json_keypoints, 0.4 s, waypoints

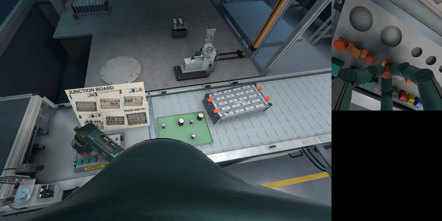R 324 376 70, 0 0 -100, 9 -100 0, 12, tips 0 -14 152, 13 7 152, -12 7 152. Base. Camera 96 -5 855, 50 -4 -87, -8 -100 0
{"arm": {"points": [324.3, 375.7, 190.3, 322.4, 391.8, 70.3, 325.2, 360.0, 70.3], "thumb": [0.0, -14.4, 151.7], "index": [12.8, 7.4, 152.0], "middle": [-11.7, 6.8, 152.1]}, "base": [0.0, 0.0, 0.000]}

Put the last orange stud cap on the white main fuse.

{"arm": {"points": [324.4, 375.8, 186.0, 322.9, 386.2, 66.1, 324.7, 365.9, 66.0], "thumb": [0.0, -5.3, 147.7], "index": [-0.3, -0.1, 144.6], "middle": [1.3, -0.6, 144.7]}}
